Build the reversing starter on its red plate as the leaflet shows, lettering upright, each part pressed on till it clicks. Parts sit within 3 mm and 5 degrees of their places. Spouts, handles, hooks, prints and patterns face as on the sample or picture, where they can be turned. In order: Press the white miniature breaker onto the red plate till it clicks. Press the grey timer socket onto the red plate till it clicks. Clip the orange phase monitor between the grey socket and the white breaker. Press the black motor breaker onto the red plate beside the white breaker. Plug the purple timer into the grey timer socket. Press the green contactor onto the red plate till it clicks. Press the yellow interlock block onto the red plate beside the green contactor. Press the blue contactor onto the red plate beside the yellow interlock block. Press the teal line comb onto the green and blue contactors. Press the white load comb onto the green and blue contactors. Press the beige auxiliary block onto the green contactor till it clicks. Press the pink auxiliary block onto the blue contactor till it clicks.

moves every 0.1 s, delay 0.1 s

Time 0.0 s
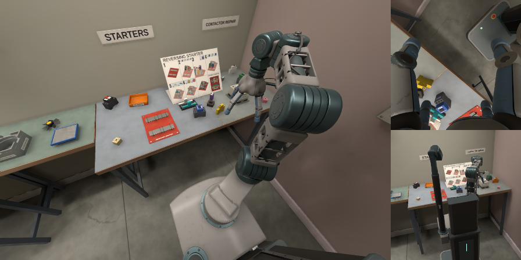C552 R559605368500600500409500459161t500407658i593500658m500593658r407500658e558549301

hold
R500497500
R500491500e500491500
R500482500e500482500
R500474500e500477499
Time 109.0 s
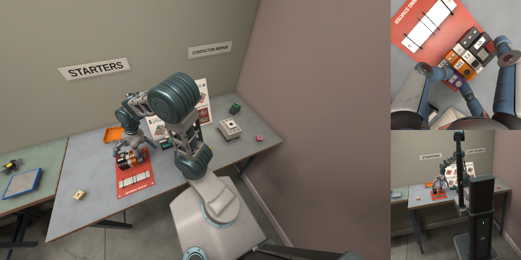C552 R422654335478597493461498592022t500480656i597500655m500521657r402500656e489550311

R501515501500500499500
R501518501t500525485m500462474
R499516499
R501508499
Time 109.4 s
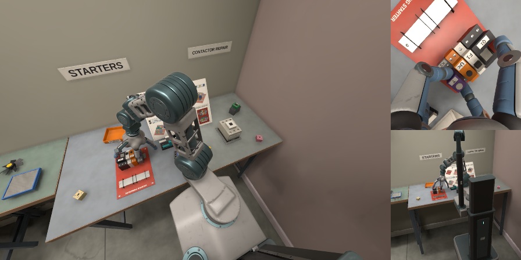C552 R422657335478597493460498592022t500480656i597500655m500521656r402500656e487551312

hold
hold
hold
hold
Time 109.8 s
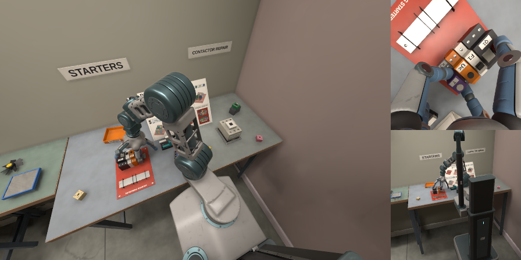C552 R422658335478597493461498592022t500480656i597500655m500521656r402500656e486551313

R500502499
R500500499
R501498499
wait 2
Rt500519490m500469481
R500500500t500507497m500489495
Rt500499500m500501500
Rt500497500m500503500
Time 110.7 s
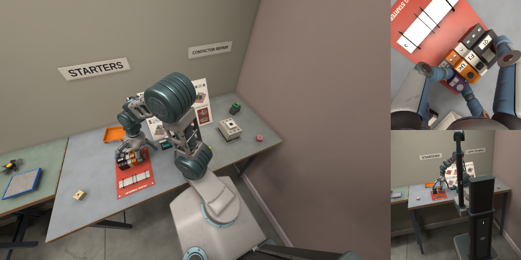C552 R422658335479597493461498592023t500480656i597500655m500522657r402500656e487551312

Rt500495500m500504500
Rt500493501i512500494m500505500r487500493
Ri515500492m500505500r485500491
R500498500i518500489m500503500r486500491
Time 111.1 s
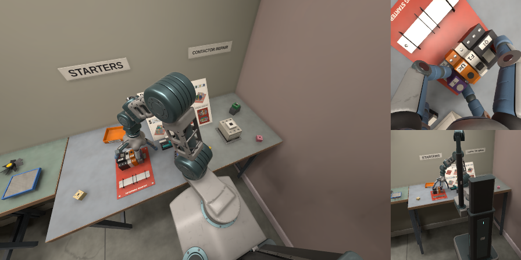C552 R422658335479597493460498592033t500474656i599500654m500526657r399500655e486551312

R500493500i514500490r490500493
R503485501500501500500t500494500i511500491m500505500r489500491
R512477504500503499500i508500493r491500492
R523476509500507499500i505500496
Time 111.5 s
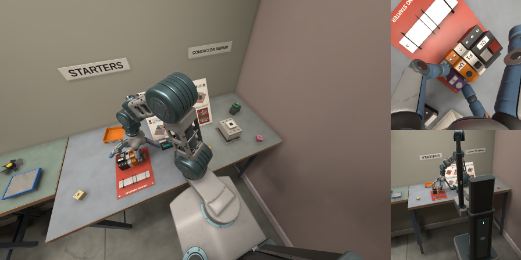C552 R423655335479597493461498592041t500470657i618500643m500530657r383500644e489551311

R534484512500512498500r497500497
R541494514501516497500m500501500r498500498e531498492
R544499514501518496500
R546499513500519496500
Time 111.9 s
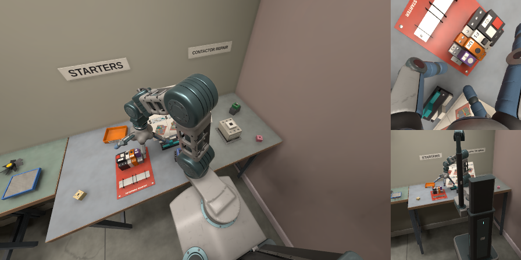C552 R436648340480598497476498597049t500466657i624500638m500534657r377500639e501549307

R546499511499519496500
R546499510499518496500
R547500508500518496500
R545500505500518496500
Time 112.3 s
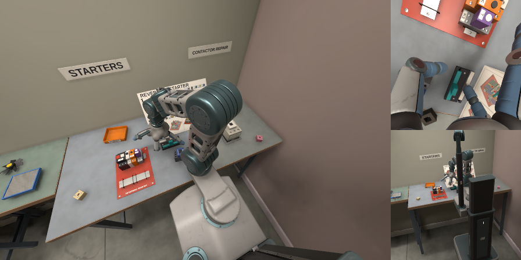C552 R455648345485599502504499600050t500466657i624500638m500534657r376500638e513550302

R540499502499516496500e525505489
R535499501499514497500e535503505
R537500501499514497500e545501515
R542499499498516497500e549501515
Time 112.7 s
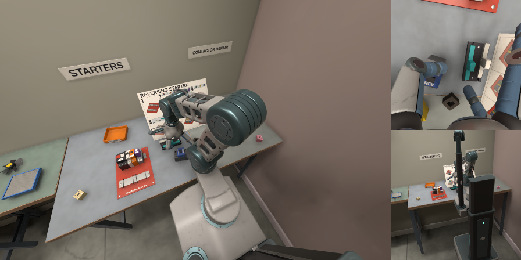C552 R471648347490599504525499597050t500466657i624500638m500534657r376500638e526552298

R545499496498517497500e548501509
R546499494498518497500e544500502
R547500493498518497500e539499496
R500500500500500500500e500500500
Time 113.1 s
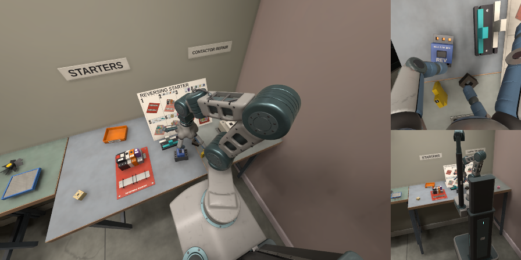C552 R492647345495600504551499586050t500466657i624500638m500534657r376500638e546552301

hold
hold
hold
hold
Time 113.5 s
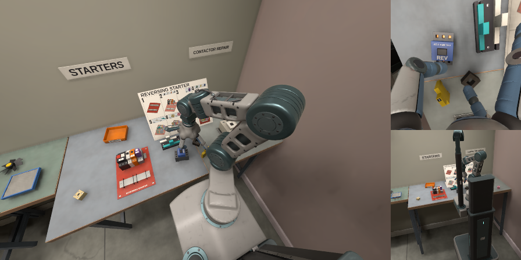C552 R493647345496600503551499586050t500466657i624500638m500534657r376500638e547552301

R498500500t500498500m500502500
R501496502t500497500m500503500
R507491506500498500500
R515489516500494500500e506496503
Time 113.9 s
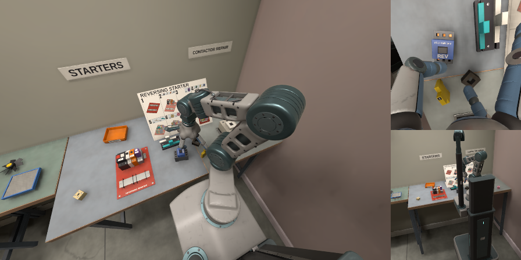C552 R492647346495600504551499586053t500464657i624500638m500536657r376500638e546552301

R523490525500490500500e506493507
R531494531499486500500e502494508
R532497534500483499500e498496509
R532498535500482499500
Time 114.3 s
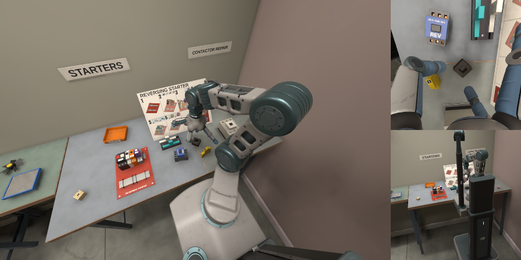C552 R501643355495600502539500592056t500463657i624500638m500537657r376500638e547550303

R532499535500482499500
R533500535500482499500
R533500535501482499500
R533500534501482499500
